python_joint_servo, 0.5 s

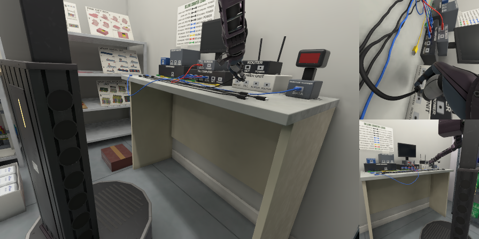R joints -6 65 -23 89 33 -12 -21, 447 -437 901, 43 -47 -77, 74 67 0, 0, tips 0 34 102, 15 45 104, 6 38 53, -8 36 47, -18 35 43. Torso joints 812. Base. Camera -288 -626 939, 79 52 -31, 56 -82 6
arm.servo_j([-0.112, 1.136, -0.402, 1.551, 0.584, -0.213, -0.365])
arm.gripper.move(0.000)
arm.move_thumb(0.000, 0.034, 0.102)
arm.move_index(0.015, 0.045, 0.104)
arm.move_middle(0.006, 0.038, 0.053)
arm.move_ring(-0.008, 0.036, 0.047)
arm.move_little(-0.018, 0.035, 0.043)
torso.move(0.812)
base.move(0.000, 0.000, 0.000)

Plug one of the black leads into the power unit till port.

arm.servo_j([-0.222, 0.772, 0.027, 1.649, 0.221, -0.619, -0.248])
arm.move_thumb(0.014, 0.050, 0.097)
arm.move_index(0.016, 0.032, 0.098)
arm.move_little(-0.018, 0.035, 0.042)
torso.move(0.811)
